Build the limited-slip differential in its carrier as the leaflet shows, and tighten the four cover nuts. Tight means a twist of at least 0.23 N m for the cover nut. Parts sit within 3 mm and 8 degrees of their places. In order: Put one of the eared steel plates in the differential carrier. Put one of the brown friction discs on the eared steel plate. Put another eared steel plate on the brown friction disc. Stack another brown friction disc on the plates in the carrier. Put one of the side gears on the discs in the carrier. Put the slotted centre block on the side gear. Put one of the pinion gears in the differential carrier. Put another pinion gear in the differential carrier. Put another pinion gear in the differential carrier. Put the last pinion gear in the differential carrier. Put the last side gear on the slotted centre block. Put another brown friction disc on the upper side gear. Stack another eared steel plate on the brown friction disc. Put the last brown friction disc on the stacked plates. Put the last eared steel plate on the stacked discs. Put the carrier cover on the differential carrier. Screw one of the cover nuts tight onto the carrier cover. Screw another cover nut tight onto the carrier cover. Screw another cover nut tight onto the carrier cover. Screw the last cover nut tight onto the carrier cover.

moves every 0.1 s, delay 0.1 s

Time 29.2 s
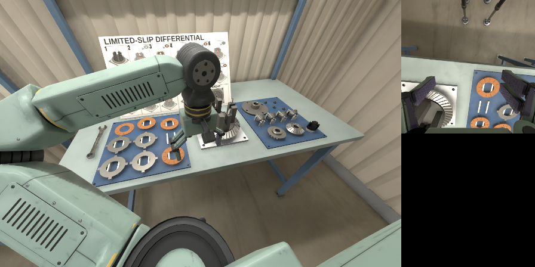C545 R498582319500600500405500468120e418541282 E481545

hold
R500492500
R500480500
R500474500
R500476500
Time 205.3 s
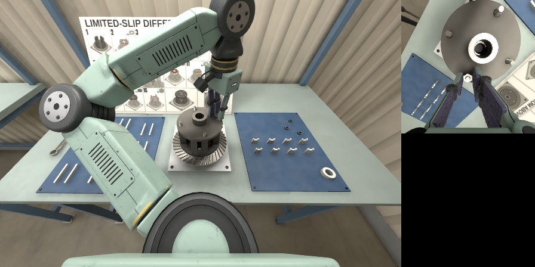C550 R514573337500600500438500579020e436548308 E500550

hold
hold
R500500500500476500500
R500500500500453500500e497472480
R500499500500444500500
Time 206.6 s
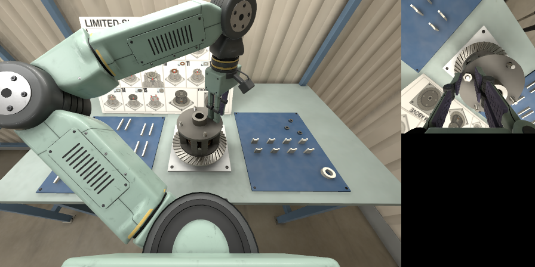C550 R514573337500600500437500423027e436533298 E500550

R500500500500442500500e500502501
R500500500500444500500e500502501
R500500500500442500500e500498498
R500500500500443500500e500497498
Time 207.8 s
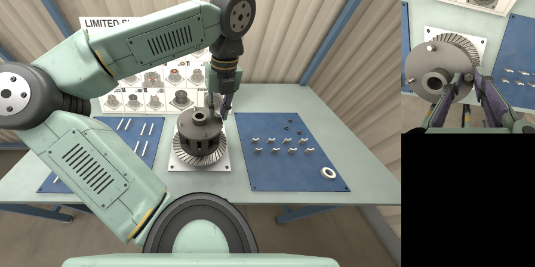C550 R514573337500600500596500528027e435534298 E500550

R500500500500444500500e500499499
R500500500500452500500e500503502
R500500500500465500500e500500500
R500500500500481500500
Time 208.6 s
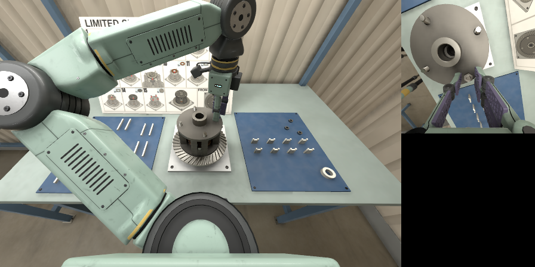C550 R514573337500600500534500594027e435533298 E500550

hold
hold
hold
hold
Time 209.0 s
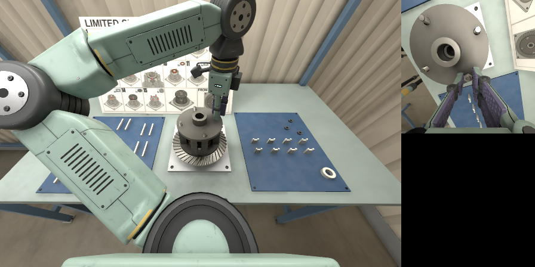C550 R514573337500600500534500594017e435533298 E500550

hold
R500500499500513500493
R500500499500536500500
R500500499499552500500e501530524
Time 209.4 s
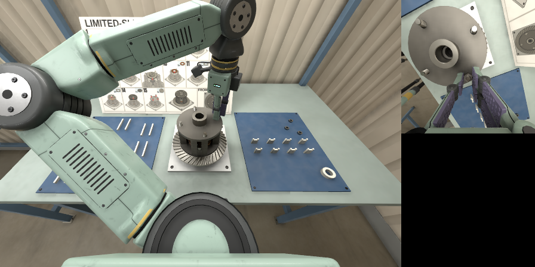C550 R514573337500600501546500589017e435534298 E500550

R500500499499558500500e501522517
R500500499500558500500e500509506
R500500499500558500500e500502501
R499500499499559500500e500503502
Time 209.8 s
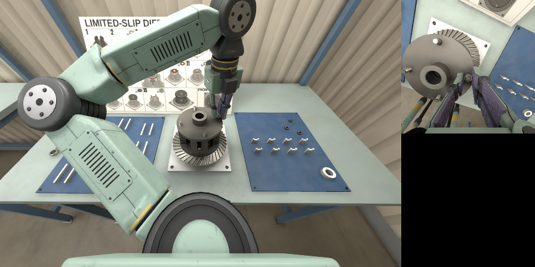C550 R514573337500600501593500537017e435542304 E500550

R499500499499559500500e500501501
R499500499500559500500e500498498
R499500499500558500500e500500500
R499500499500558501500e500501501
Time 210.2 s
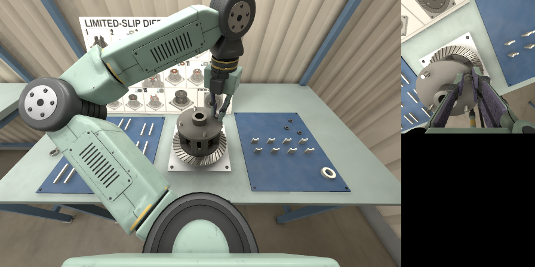C550 R514573337500600501583500445017e435542305 E500550

R499500499500559501500e501500501
R499500499499559501500e500499499
R499500499499558501500e500497498
R498500499500559500500e500501500
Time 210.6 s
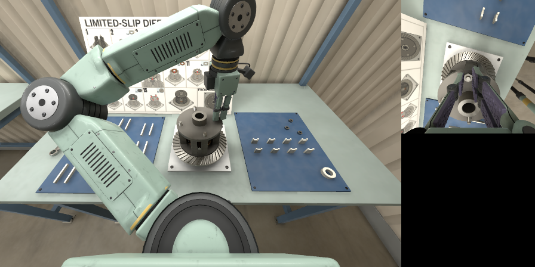C550 R514573337500600500514500401017e435542305 E500550

R498500500500559500500e499502501
R498500500500559501500e500499500
R499500500500557501500e500498499
R499500500500558501500e500497498
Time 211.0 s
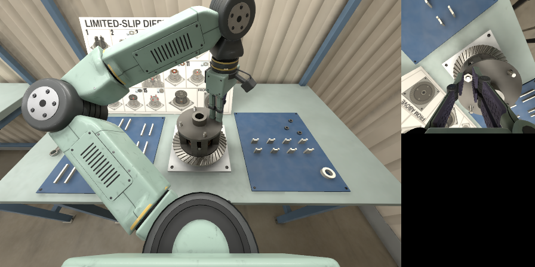C550 R514573337500600500434500425017e435543305 E500550

R499500500500559501504e500501501
R499500500500558501500e500501501
R499500500500559500500e500498498
R499500500500557500500e501498499
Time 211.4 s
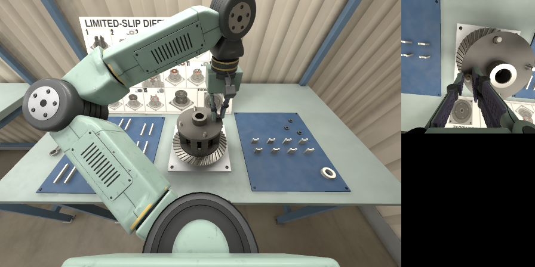C550 R514573336500600500400500490017e435543305 E500550

R499500500500558501500e501505504
R499500500500550500500e502513510
R499500500500539500500e501506505
R500500500500524500510e500496498
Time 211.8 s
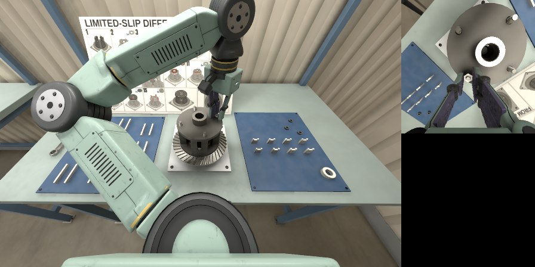C550 R514573336500600500429500570017e435546307 E500550

R500500500500511500500
hold
hold
hold
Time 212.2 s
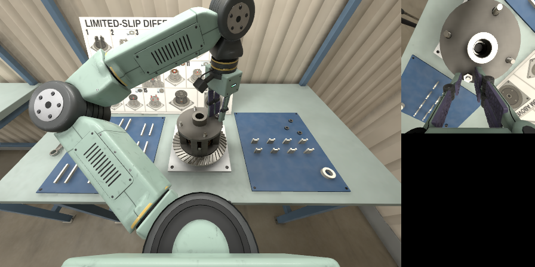C550 R514573337500600500441500580027e435545306 E500550

hold
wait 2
R500500500500477500500
R500500500500453500500e499472480
R500500500500444500500
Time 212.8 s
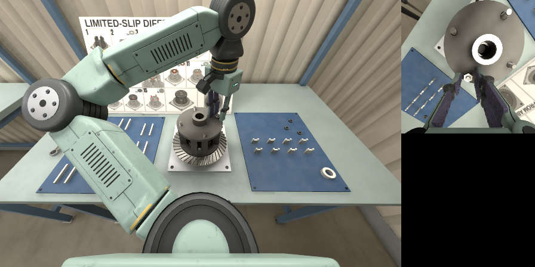C550 R514574337500600500424500565027e435543305 E500550

R500499500500444500500e501480485
R499500500500444500500e500494494
R499500501500443500500e500497497
R500500500500444500500e500500500
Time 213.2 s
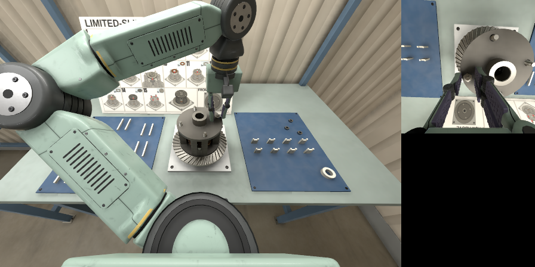C550 R514573337500600500401500487027e435534298 E500550

R501500500500444500500e500501501
R500500500500443500500e499502501
R500500500500444500500e499501500
R500500500500444500500e500498498
